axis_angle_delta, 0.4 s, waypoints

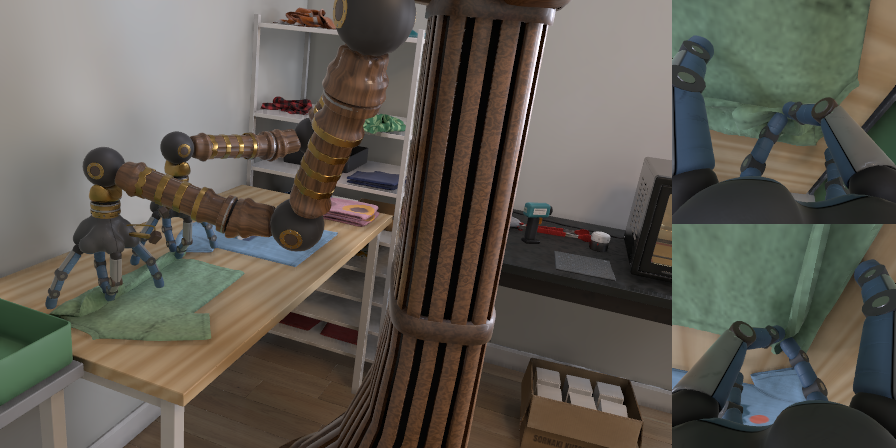R 559 -215 822, 0 0 -100, 75 -66 0, 0, tips 0 -12 177, 116 0 177, 0 7 174, -116 0 177. L 608 78 832, 0 0 -100, -68 73 0, 0, tips 0 11 177, 115 0 177, 0 -7 174, -116 0 177. Base. Camera 54 1207 1427, 6 -95 -32, -99 -9 9

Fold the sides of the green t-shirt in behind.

right position: -0.7 0.2 -0.9; rotation: 0.53 0.75 -0.39 0.1; thumb: 0.0 1.9 -1.2; index: 0.0 0.0 0.0; middle: 0.0 -2.2 -1.5; ring: 0.0 0.0 -0.1
left position: -1.0 0.3 -1.5; rotation: -0.43 0.34 -0.83 0.3; thumb: 0.0 -2.0 -1.3; index: 0.0 0.0 0.0; middle: 0.0 2.3 -1.7; ring: 0.0 0.0 0.0
